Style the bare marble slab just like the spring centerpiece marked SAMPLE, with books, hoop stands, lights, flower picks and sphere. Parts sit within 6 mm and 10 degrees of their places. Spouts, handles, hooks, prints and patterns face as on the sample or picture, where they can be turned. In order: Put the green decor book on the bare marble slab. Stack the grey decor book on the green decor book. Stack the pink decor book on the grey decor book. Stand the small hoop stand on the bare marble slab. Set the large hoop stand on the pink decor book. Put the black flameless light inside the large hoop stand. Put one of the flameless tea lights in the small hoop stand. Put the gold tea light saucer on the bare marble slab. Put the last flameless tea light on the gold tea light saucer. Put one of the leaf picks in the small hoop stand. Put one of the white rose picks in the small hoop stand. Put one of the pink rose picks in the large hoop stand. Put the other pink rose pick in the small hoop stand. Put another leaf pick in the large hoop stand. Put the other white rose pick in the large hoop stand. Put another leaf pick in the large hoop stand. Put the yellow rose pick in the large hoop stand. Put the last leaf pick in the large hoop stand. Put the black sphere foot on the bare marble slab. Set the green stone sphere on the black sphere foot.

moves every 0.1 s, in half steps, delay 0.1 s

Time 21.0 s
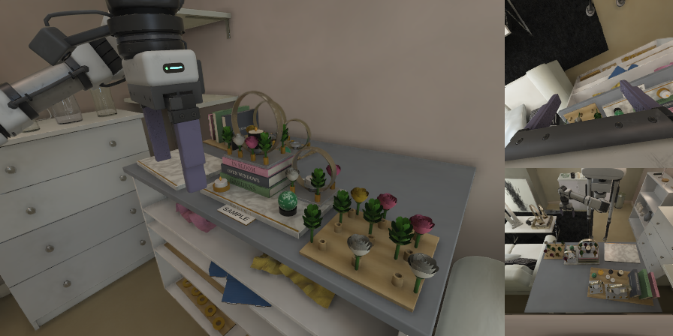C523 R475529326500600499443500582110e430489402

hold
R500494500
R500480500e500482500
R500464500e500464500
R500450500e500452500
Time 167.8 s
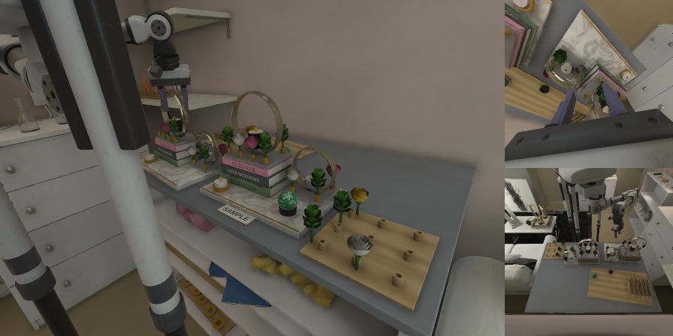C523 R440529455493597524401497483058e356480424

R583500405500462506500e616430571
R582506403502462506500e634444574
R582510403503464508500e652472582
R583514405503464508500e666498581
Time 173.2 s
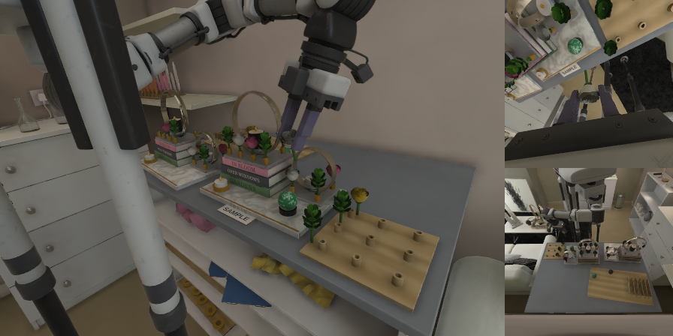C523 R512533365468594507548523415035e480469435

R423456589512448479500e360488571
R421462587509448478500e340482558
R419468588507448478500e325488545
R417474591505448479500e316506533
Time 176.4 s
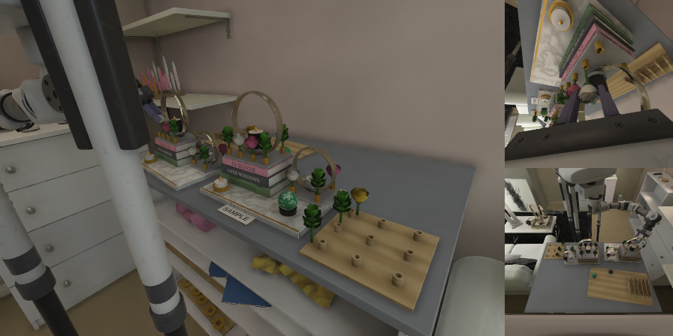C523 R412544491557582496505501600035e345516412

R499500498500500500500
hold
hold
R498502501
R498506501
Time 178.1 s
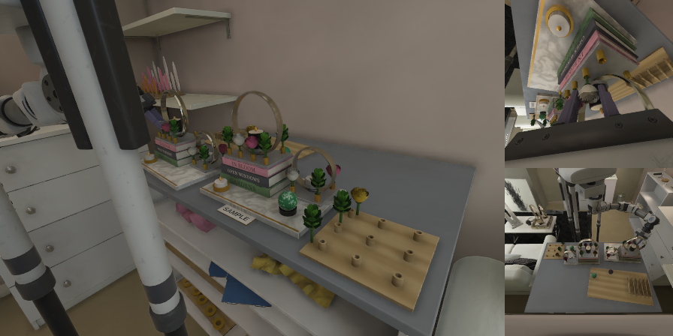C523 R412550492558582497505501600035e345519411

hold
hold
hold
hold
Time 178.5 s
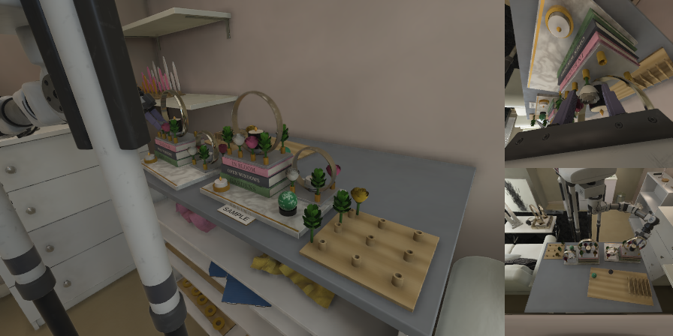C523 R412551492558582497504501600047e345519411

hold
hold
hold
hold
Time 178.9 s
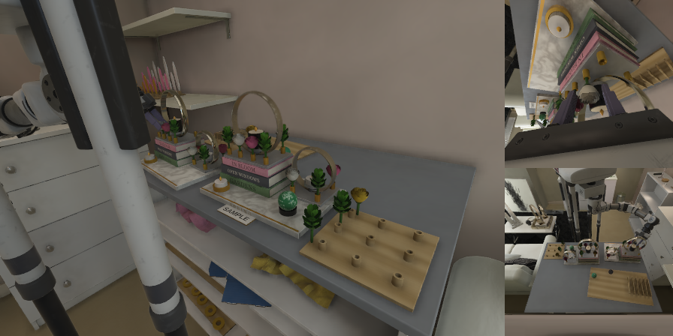C523 R412551492558582497505501600047e345519411

hold
hold
hold
hold
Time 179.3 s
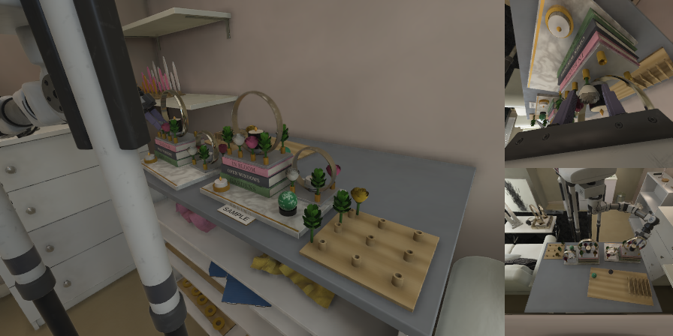C523 R412551492558582497505501600047e345519411

hold
hold
hold
hold
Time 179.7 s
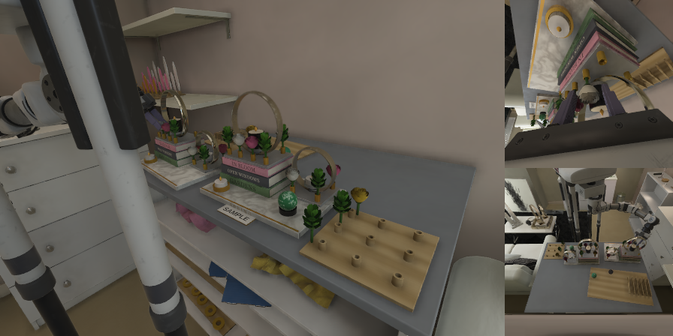C523 R412551492558582497505501600047e345519411

hold
R487482500
R478464497
R481446483506508504500
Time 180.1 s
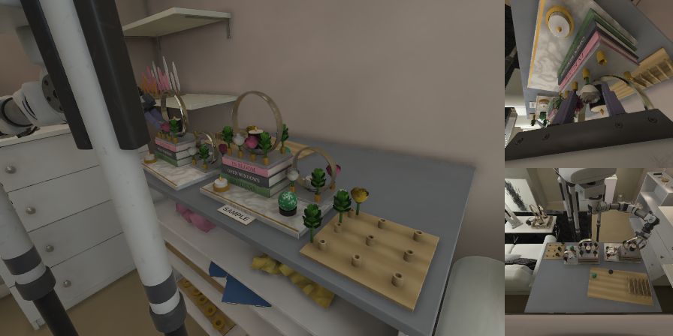C523 R411550492558582497505501600047e345518411

R499440460512520511511
R529442432519532517500
R554452411522540520500e489472481
R567456402523546522500
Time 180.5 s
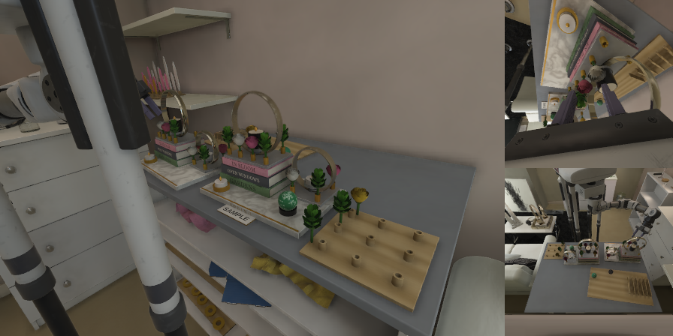C523 R411538484552586497517493598047e343511407

R569456401521550522500
R568454400519550523500
R568454400518552521500
R568454400514552521500
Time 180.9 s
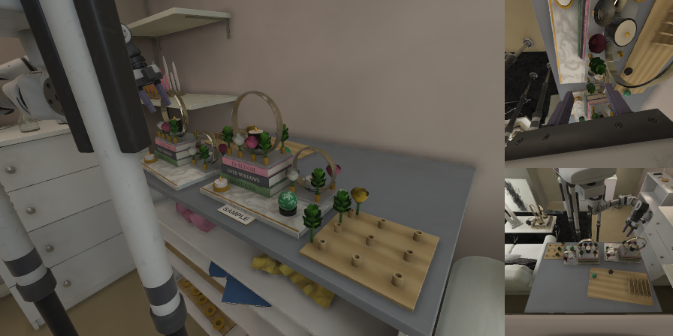C523 R425528463536593496551484585058e342503406

R568454400512552521500e529438547
R570456399510554522500e540434560
R571458401508554523500e554426570
R574466402504554522500
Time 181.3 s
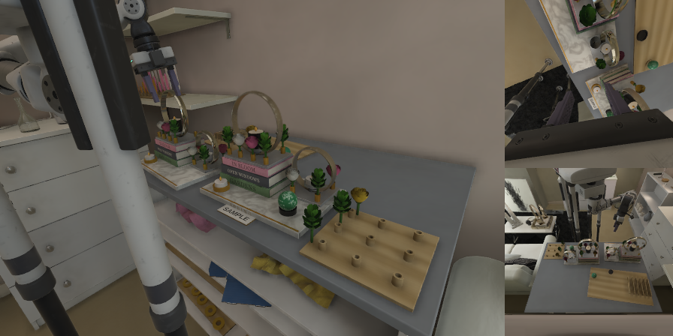C523 R439519442519598496581487558058e348489415

R576474403501556521500
R577486407499556522500
R579496411497556522500
R581508412495556521500
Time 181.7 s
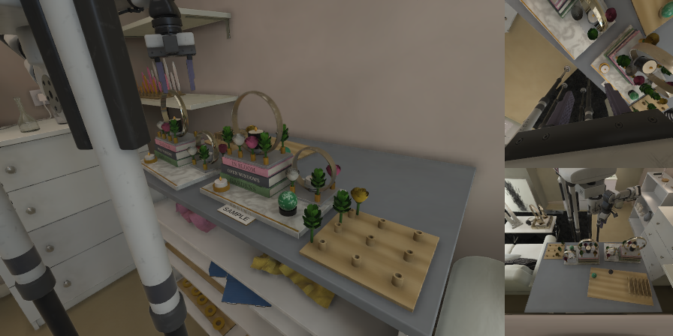C523 R454513422500600495598501522058e366472431

R585518415493556522500e665442571
R586528419490554520500e682456559
R587538423486552522500e689470544
R587548427486552520500e691488530
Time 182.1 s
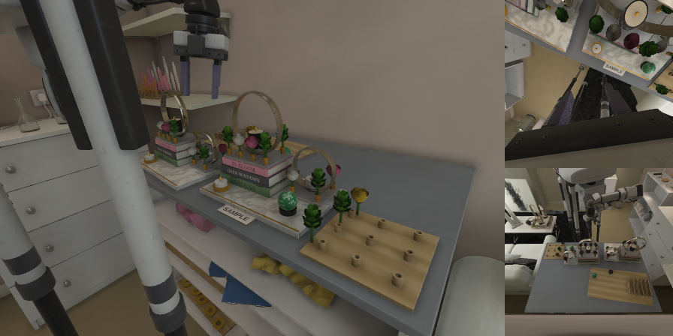C523 R471517405482598495597517482058e400459445

R586556431483550519500e694528527
R587562433481550519500e701584529
R589566433479550520500e697606511
R590568430478550521500
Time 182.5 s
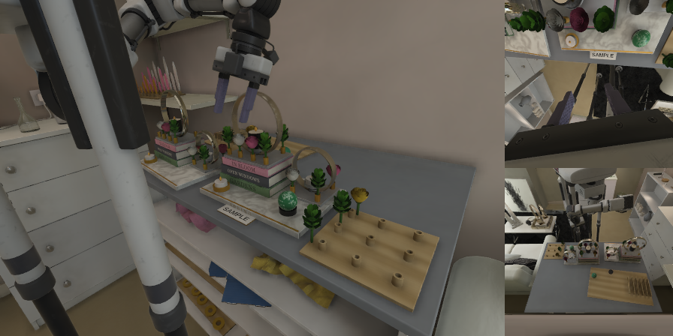C523 R488528390465593494580527446058e440464451

R590566430476548521500
R590566430473546520500
R591566432471546521500e632564428
R591566432469544520500e617550416
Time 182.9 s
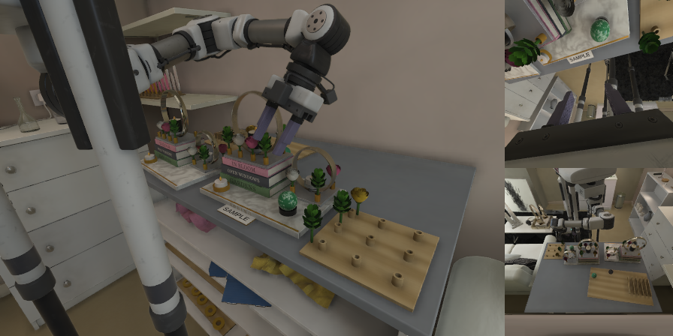C523 R507542376448585494551526418058e475482444

R589564433469542520500e607544405
R581560440470538517500e588542407
R569552448471532514500e571538413
R552538462478522510500e551524429
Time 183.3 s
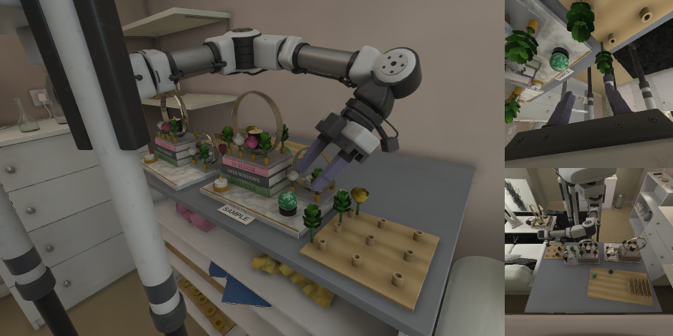C523 R524555362434575495520511403058e498492426

R536526475486514507500e535518448
R521514486491508503500e516510473
hold
hold
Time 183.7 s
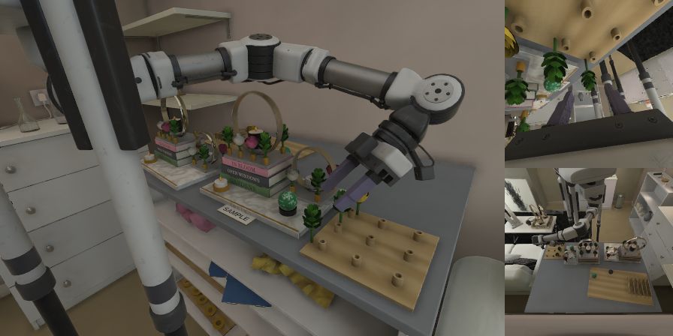C523 R532561356429570495508500400058e505497414

hold
R491510499
R481520500
R473528501
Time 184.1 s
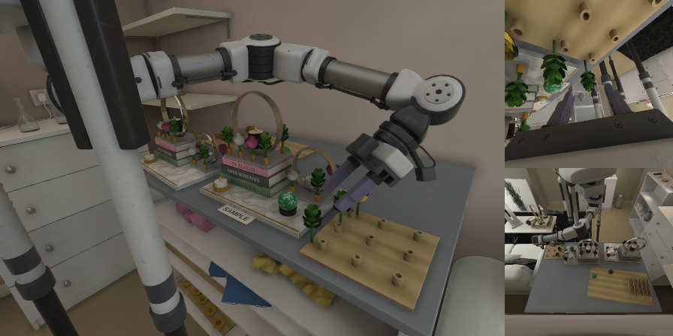C523 R532562356429570494508500400058e505497415

R470528500
R471528497
R473526497500498500475
R478524497
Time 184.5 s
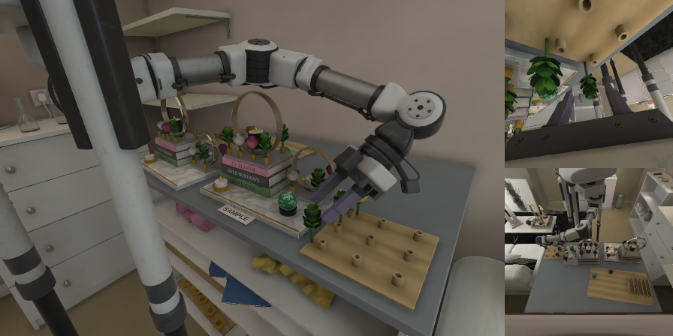C523 R526567356429570494508500400058e504499418

R480520498500500500500
R487512500
hold
hold
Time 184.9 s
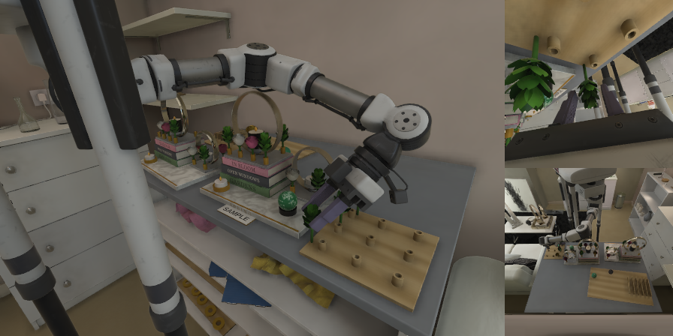C523 R522571356429570494508500400037e503501420

hold
R500480500
R495458504
R473446526
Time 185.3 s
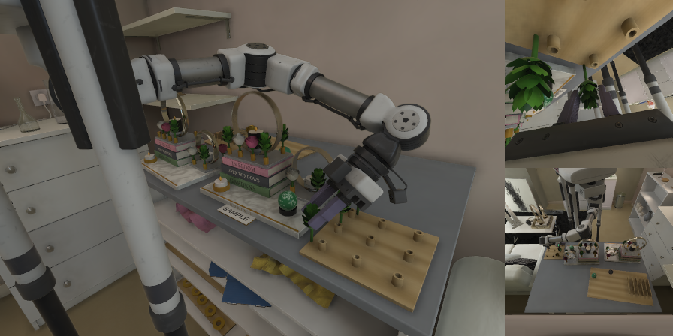C523 R522570356429570494508500400035e502500420

R448446552
R429448576
R419450584500502500500
R414452587499506498500
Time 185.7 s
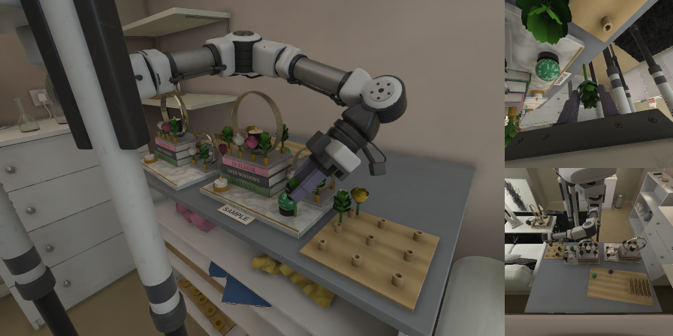C523 R513559365429571494508500400035e493492431

R415452589499510496500
R415452589498516494500
R416452591497520492500
R416450591497524491500
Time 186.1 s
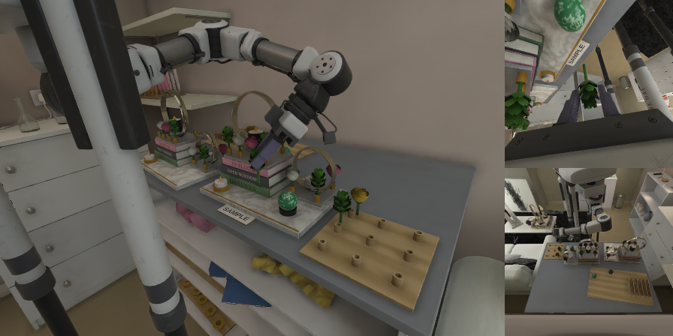C523 R495549384432573498502498400035e472481446

R416450591497526491500
R416450593497530491500
R418450592497532492500
R418450592499534492500
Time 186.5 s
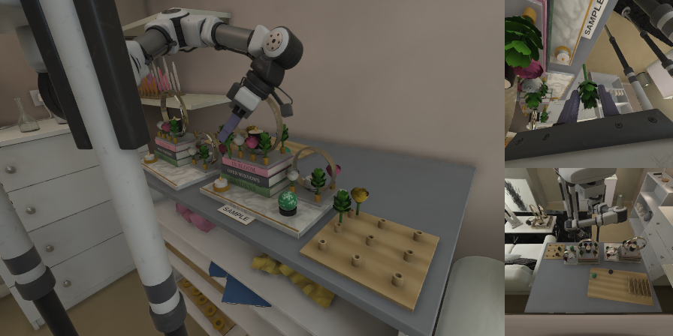C523 R477538403438578507483496401035e445473454

R418450592499534492500e347486499
R418448592500534494500e341468476
R418448592501534496500e338454449
R418448592501534497500e338456430
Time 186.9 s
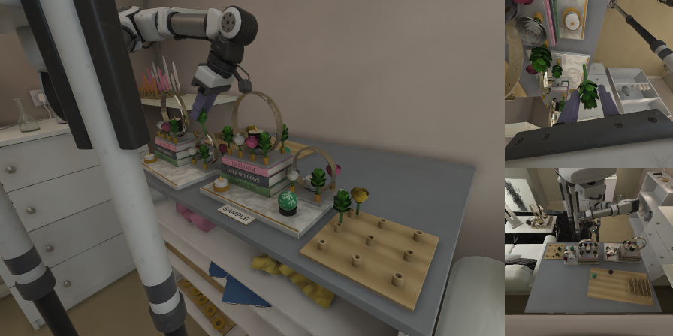C523 R461528422447583520460497408035e413469454

R416448593503536497500e342476420
R416450593504536499500e351496415
R417454595504536501500e362502402
R415464596506536500500e375502385
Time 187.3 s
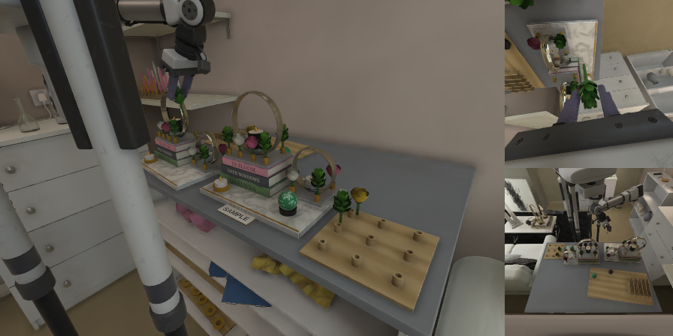C523 R443517441457584534439500421035e380464438

R414472598507538502500e386524392
R412486599510538503500e402544401
R413504601510538503500e417548402
R416526598510538505500e428558411
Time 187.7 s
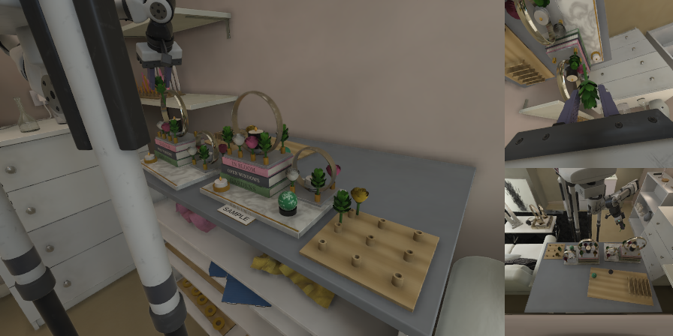C523 R425512461467582548420503440035e356468416

R420546592511538507500
R427564587513536508500
R432576583513532508500
R444578577511526507500
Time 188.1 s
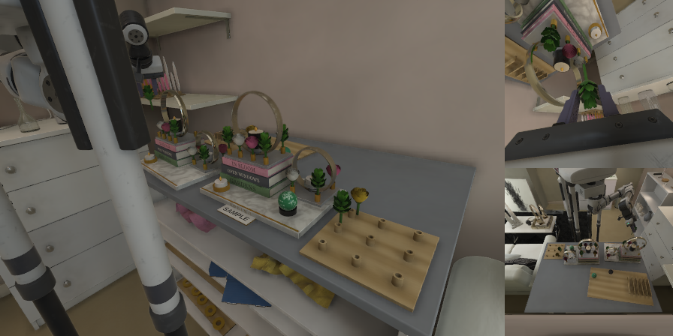C523 R408520480478576561407503463035e343483400

R462574573510522505500
R487564564
R506554553503506501500
R515542543
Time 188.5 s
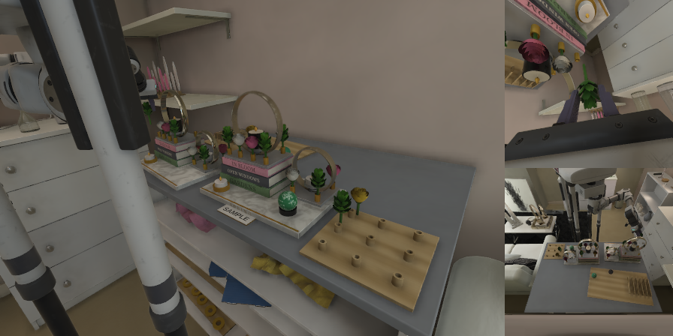C523 R400535495485571569402501478035e339495397

R515534535
R509520520
hold
hold
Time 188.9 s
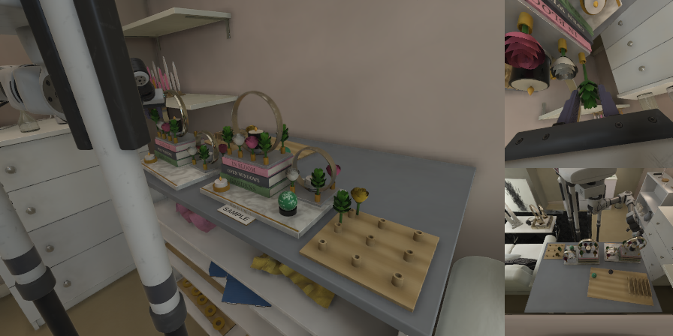C523 R403542502486571569402500479035e341498404

hold
R500502500
R500506500
R500508500
R500510500e497516499
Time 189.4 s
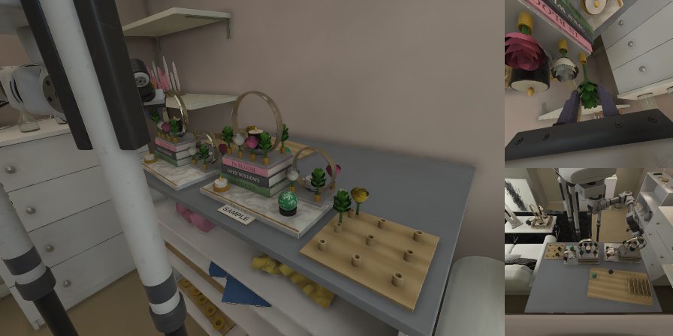C523 R403543502486571569402501479035e341499404

R500510500e497518499
R500512500e497512499
R500510500e500502500
R500510500
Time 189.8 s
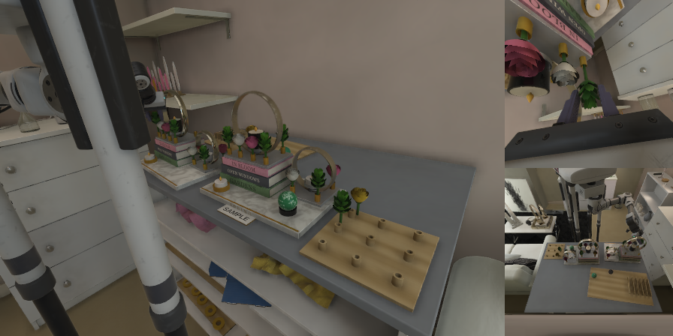C523 R403545502486571569402501479035e341502404

R500510500
R499508503
R500510500
R500510500
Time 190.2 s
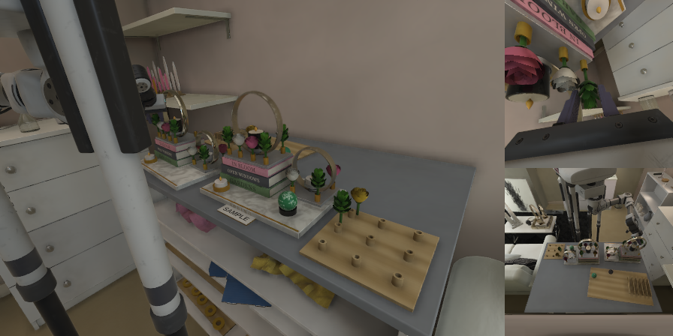C523 R403547502486571569402501479035e341502404

R500508500499500498512
hold
hold
hold
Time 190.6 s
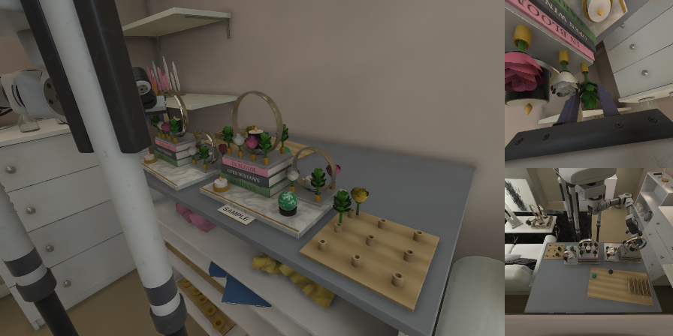C523 R403548502486571569402501479035e341503404

hold
hold
hold
hold
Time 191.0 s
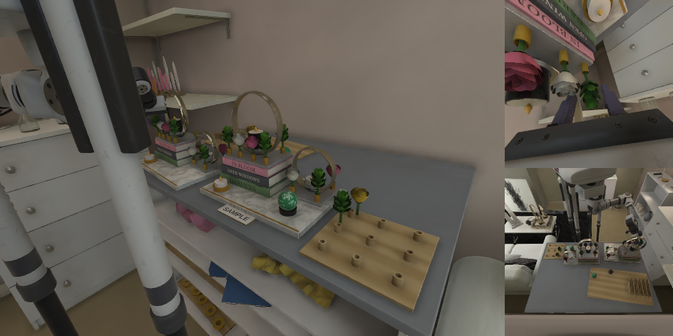C523 R403548502486571569402501479047e341503404

hold
hold
R504488486
R506472470
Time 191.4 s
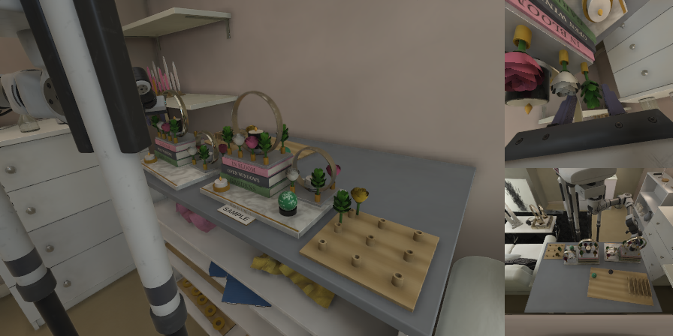C523 R403548502486571569402501479047e341503404

R507456459
R508442457500498500500
R506420464497492497500
R508402474494484494511e512444509
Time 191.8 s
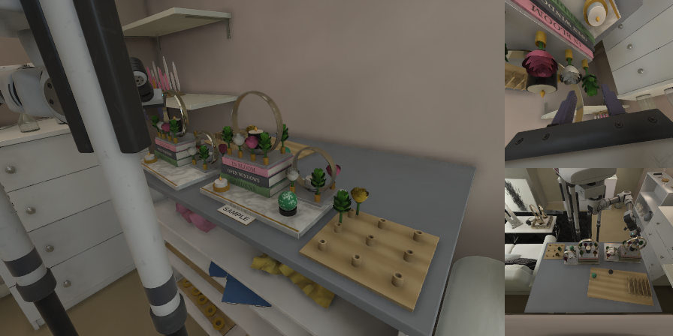C523 R404540495486571569402501478047e340498400

R521400469491476493500
R542410456488472491500
R564436435488470491500
R580464419490468491500
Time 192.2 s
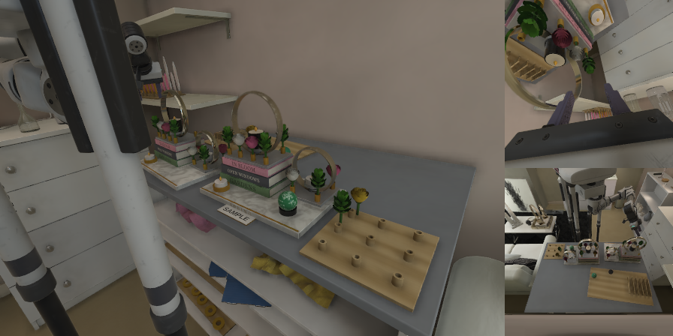C523 R408520487480576562407505464058e344485404

R587488410491470493500
R589498409492470494500
R590504411492472496500
R591508411492472496500
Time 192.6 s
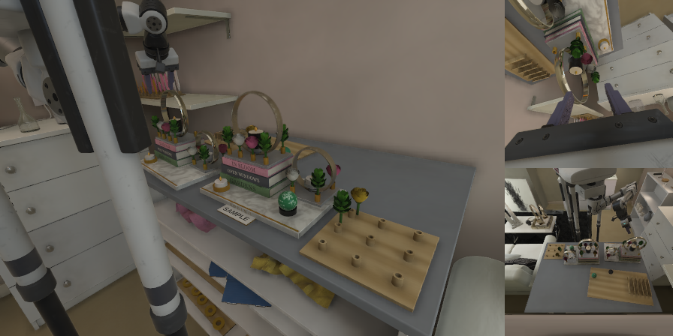C523 R425515470472581551417507444058e355471416

R591510409492472496500
R591510409495472498500
R591510409495474498500e623466573
R591510409495474498500e630486575
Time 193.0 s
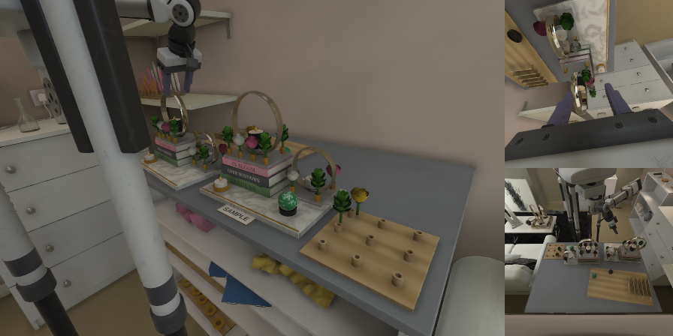C523 R444517451464584541430505428058e376458430

R591510409496472499500e640498572
R591510409496472499500e648504560
R593510408496472501500e651504544
R593510410496472501500e652516535
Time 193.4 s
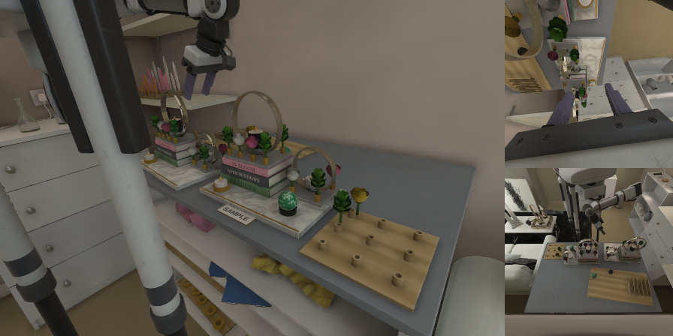C523 R463518431457585531446503416058e404456444

R594512412498474501500e654524522
R595514414498474501500e649532513
R595520416499476503500e640524495
R597528421499478503500
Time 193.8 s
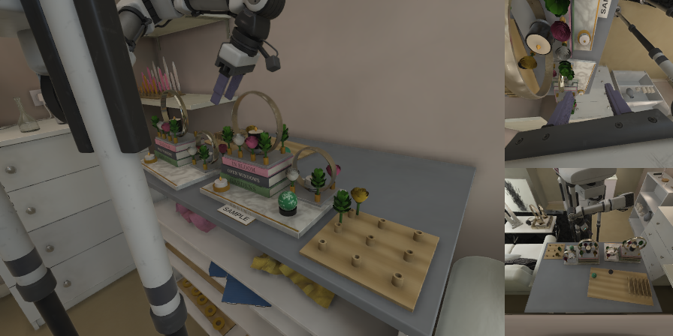C523 R482520413450584521463501407058e436460449

R599536427499482503500
R601540432499484503500
R604548440500488500500
R604554446500490500500
